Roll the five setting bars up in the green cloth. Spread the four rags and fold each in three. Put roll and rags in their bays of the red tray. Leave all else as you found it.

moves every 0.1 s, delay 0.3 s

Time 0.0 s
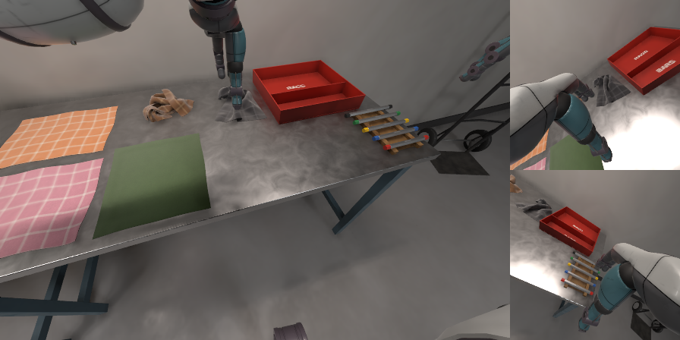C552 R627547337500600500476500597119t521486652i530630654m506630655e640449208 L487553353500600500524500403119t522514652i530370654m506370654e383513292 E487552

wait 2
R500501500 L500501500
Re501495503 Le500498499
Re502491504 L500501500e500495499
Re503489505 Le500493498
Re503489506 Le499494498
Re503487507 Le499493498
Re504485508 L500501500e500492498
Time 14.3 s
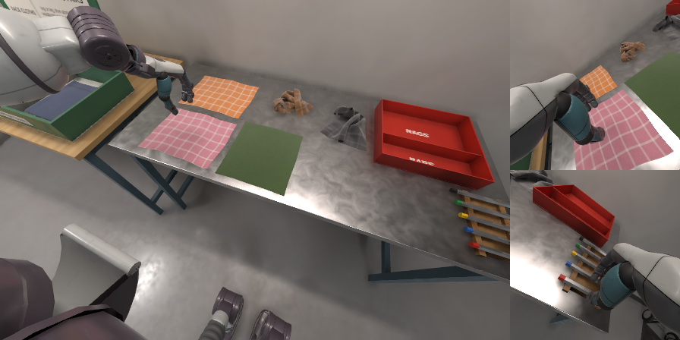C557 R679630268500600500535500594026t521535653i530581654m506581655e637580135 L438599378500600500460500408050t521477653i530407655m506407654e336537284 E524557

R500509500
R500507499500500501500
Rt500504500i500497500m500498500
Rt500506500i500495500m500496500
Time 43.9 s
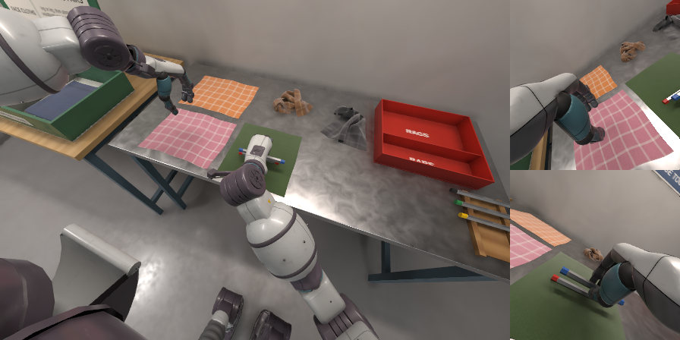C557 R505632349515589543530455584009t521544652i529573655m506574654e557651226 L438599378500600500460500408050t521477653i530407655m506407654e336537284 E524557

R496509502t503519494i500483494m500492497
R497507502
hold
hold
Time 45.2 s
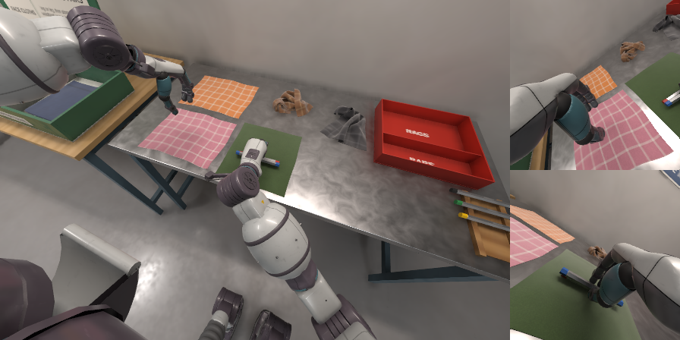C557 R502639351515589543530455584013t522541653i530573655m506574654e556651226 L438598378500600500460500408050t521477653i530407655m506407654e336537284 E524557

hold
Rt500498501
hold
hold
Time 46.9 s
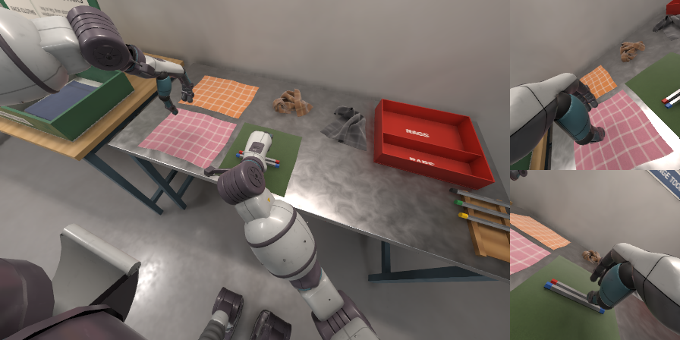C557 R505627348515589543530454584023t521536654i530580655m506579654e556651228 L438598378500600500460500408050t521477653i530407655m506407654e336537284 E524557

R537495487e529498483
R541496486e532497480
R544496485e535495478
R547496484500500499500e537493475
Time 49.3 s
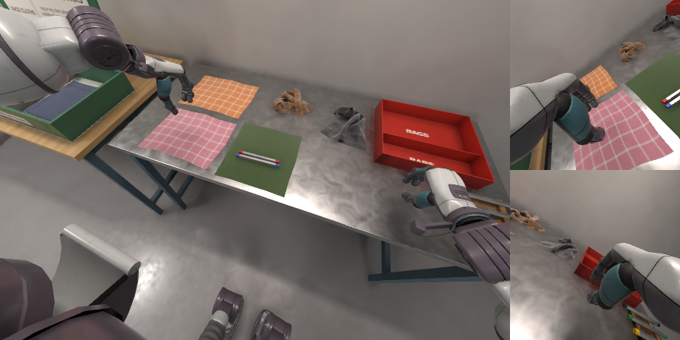C557 R618622310514590541530457585023t521536654i530580655m506579654e637600157 L438598378500600500460500408050t521477653i530407655m506407654e335537284 E524557

R548502486497500501500
R547504486497500501500
R546504486497500501500
R545504486496501501500
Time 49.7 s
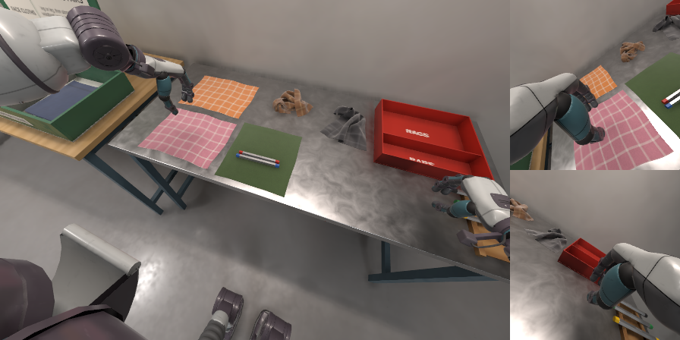C557 R636622304513592538531460586023t521536654i530580655m506579654e644579147 L438598378500600500460500408050t521477653i530407655m506407654e336537284 E524557

R543503487496501501500
R540504488
R538505489497500500500
R536505490497500500500
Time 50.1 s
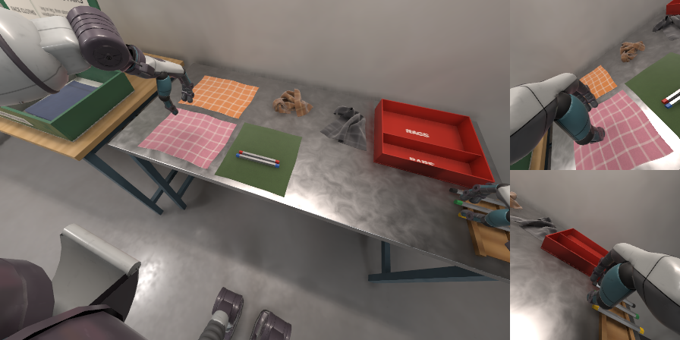C557 R657624297511594533532465588023t521536654i530580655m506579654e648564143 L438598378500600500460500408050t521477653i530407655m506407654e336537284 E524557

R532504492497501501500
R528505492498501501500
R524505493498500500500e503489502
R520506494e504488505
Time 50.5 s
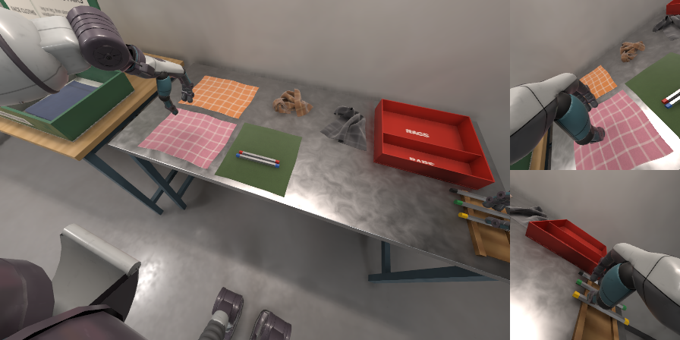C557 R673626293511595530533468589023t521536654i530580655m506579654e649556142 L438598378500600500460500408050t521477653i530407655m506407654e336537284 E524557

R516506497499500500500e504491506
R512508498
R509510498
R507511498
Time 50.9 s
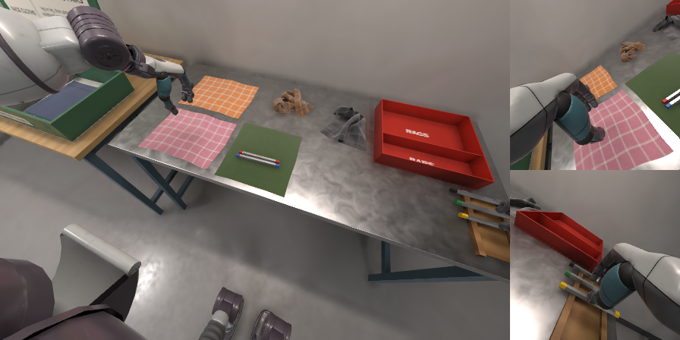C557 R683628290510596528533470590023t521536654i530580655m506579654e650552143 L438599378500600500460500408050t521477653i530407655m506407654e336537284 E524557

R505509499
R502506500
hold
hold
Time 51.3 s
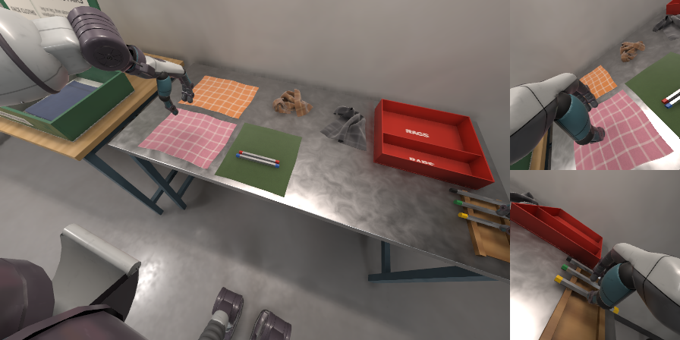C557 R686632289510596527533471590023t521536654i530580655m506579654e651550145 L438599378500600500460500408050t521477653i530407655m506407654e336537284 E524557

hold
R500504500
R500508500
R500512500
R500514500
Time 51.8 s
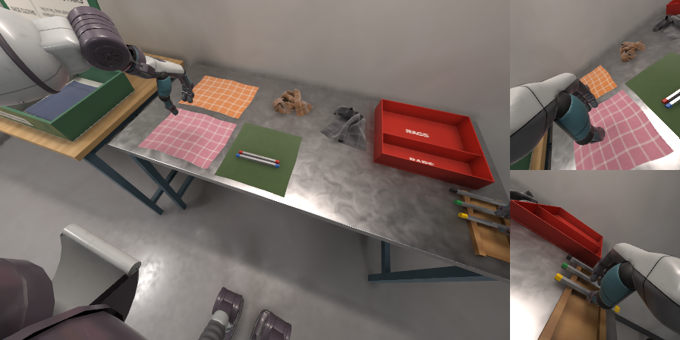C557 R687633289510596527533471590023t521536654i530580655m506579654e652549146 L438599378500600500460500408050t521477653i530407655m506407654e336537284 E524557

R500512500
R501508500
R500504499
hold
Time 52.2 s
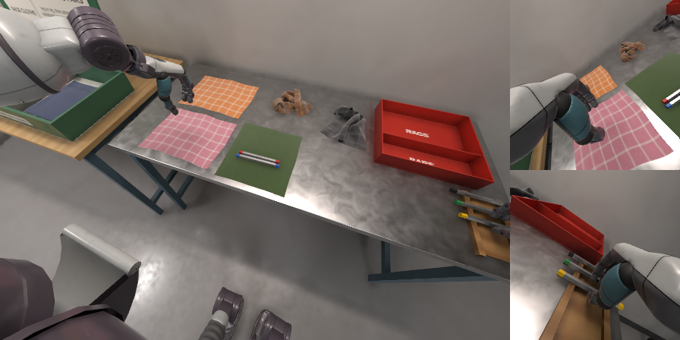C557 R687637289510596527533471590023t521536654i530580655m506579654e653548148 L438599378500600500460500408050t521477653i530407655m506407654e336537284 E524557

hold
Rt500501500i500498500m500499501
Rt500505500i500494500m500496501
hold
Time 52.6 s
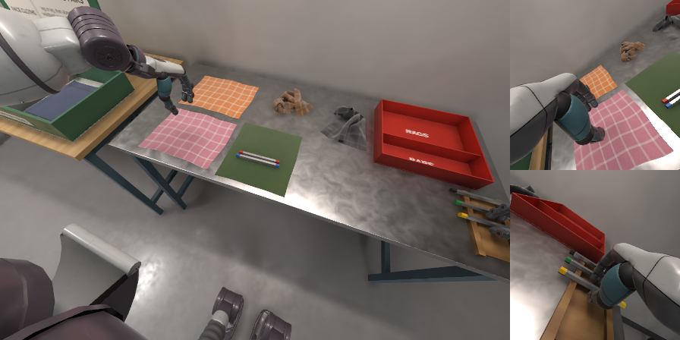C557 R687639290510596527533471590022t521537653i530580655m506579654e654547150 L438599378500600500460500408050t521477653i530407655m506407654e336537284 E524557

Ri500494500m500494500
Rt500501500i500494499m500494499
Rt500499500i500499499m500494499
Rt501505499i499496499m500499499
Rt501514496i499491497m501497498
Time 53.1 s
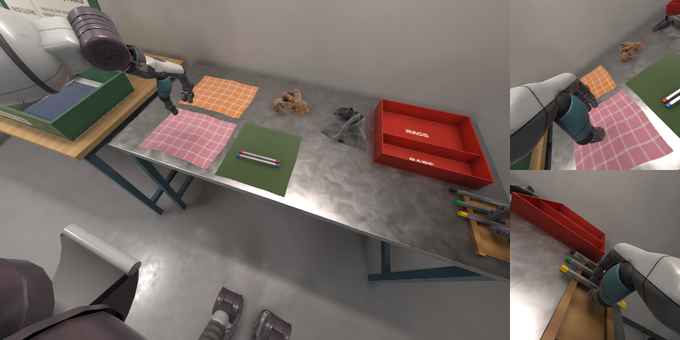C557 R687639290510596527533471590014t521541653i530575655m506576655e654547150 L438599378500600500460500408050t521477653i530407655m506407654e336537284 E524557

Rt502522493i499485495m501494497
Rt502523492i500485494m501493497
Ri500484494m500492496
hold
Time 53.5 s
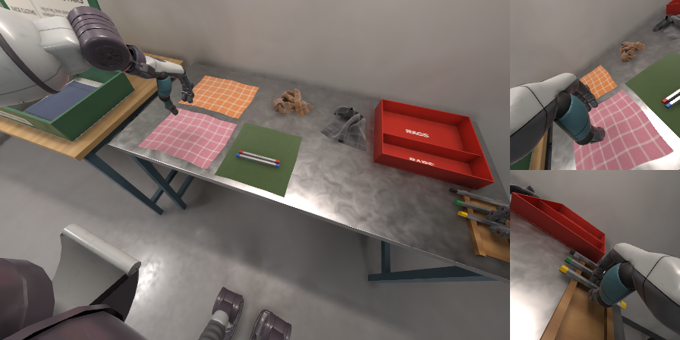C557 R687639290510596527533471590012t521541653i530574655m505573655e654547149 L438599378500600500460500408050t521477653i530407655m506407654e336537284 E524557

hold
hold
Re499505499
Re497510496
Re496513495
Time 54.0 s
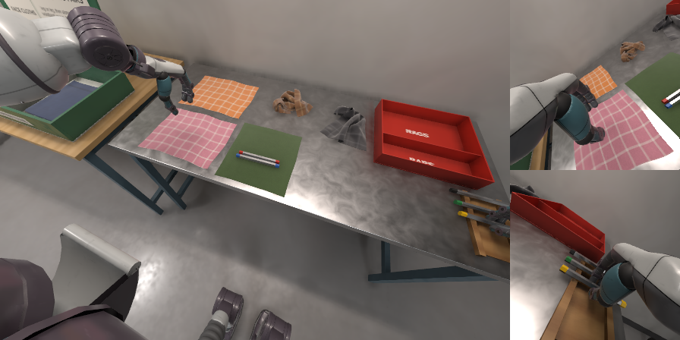C557 R687640289510596528533471590009t521544652i531573655m506573654e653547149 L438599378500600500460500408050t521477653i530407655m506407654e336537284 E524557

Re496513495
Re496515496
R501501500e495517495
R500497500e496510495
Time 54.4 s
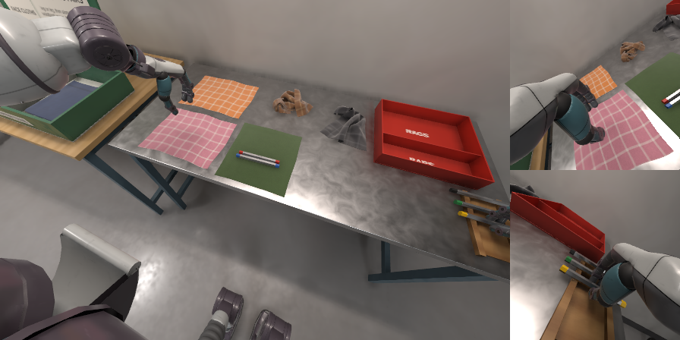C557 R687640290510596528533471590009t521544652i531573655m506573654e653551148 L438599378500600500460500408050t521477653i530407655m506407654e336537284 E524557

R499492500e498501496
R498486500e499496496
R498483500e498497495
R497483499e497500494
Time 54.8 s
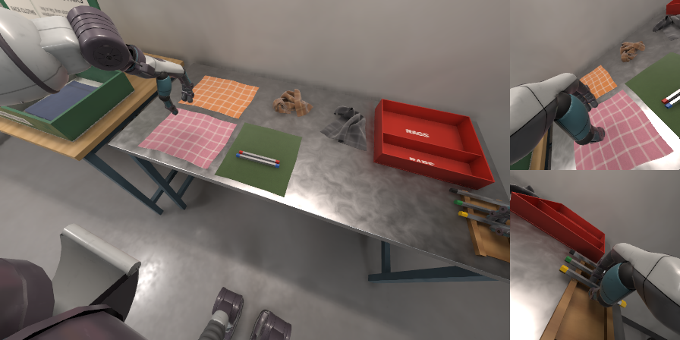C557 R687639289510596527533471590009t521544653i531573655m506573654e651556146 L438598378500600500460500408050t521477653i530407655m506407654e336537284 E524557

R497485499e497501494
R494490500e498502497
R491492502
R486494504
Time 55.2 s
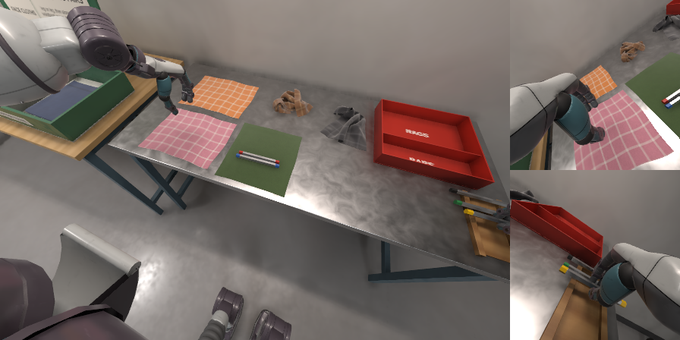C557 R686633289510596528533471590009t521544652i531573655m506573654e650555144 L438599378500600500460500408050t521477653i530407655m506407654e336537284 E524557

R481494505
R474494507
R470495507
R466495509
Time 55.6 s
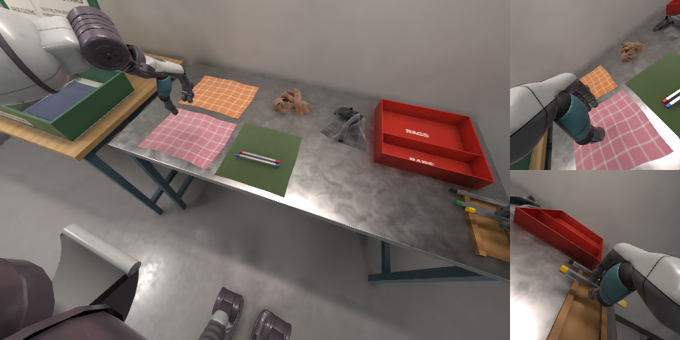C557 R682630290510596527533471590009t521544653i531573655m506573654e649557142 L438599378500600500460500408050t521477653i530407655m506407654e336537284 E524557

R463496510
R459495512
R456496513
R454496514
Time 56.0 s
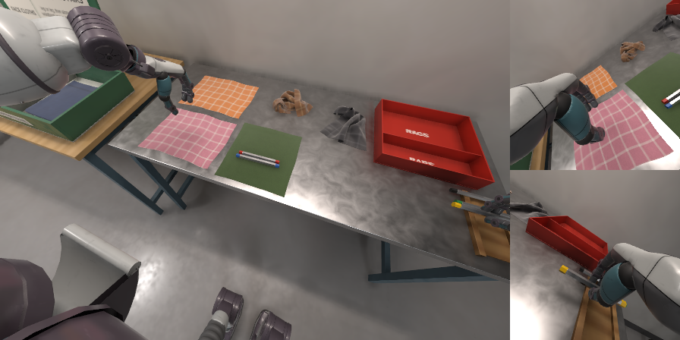C557 R670628293510596527533471590009t521544652i531573655m506573654e648561142 L438599378500600500460500408050t521477653i530407655m506407654e336537284 E524557

R452496514
R450496514501500500500
R449497515
R449497515
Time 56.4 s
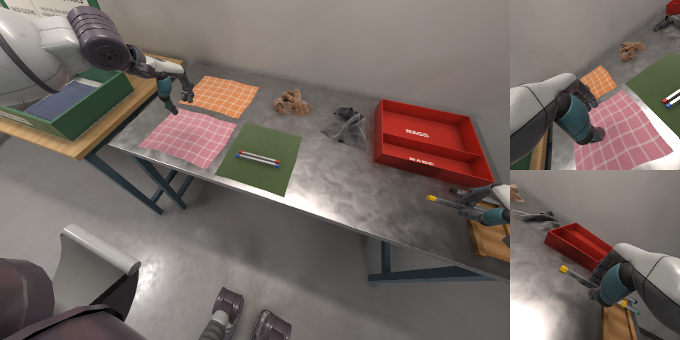C557 R652626298510596527533471590009t521544652i531573655m506573654e648568146 L438599378500600500460500408050t521477653i530407655m506407654e336537284 E524557

R449497515
R449498515500500501500
R450498516
R452499515e483543535
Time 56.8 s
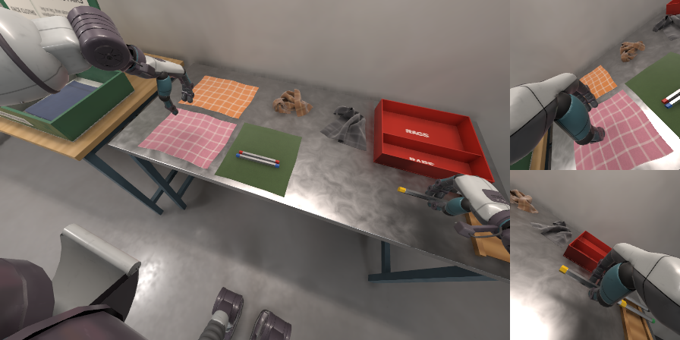C557 R631625305510596528533470590009t521544652i531573655m506573654e645584153 L438598378500600500460500408050t521477653i530407655m506407654e336537284 E524557

R453499514500500500500e483539535
R456499513e481537536
R458499513e480534536
R460500513e479531534
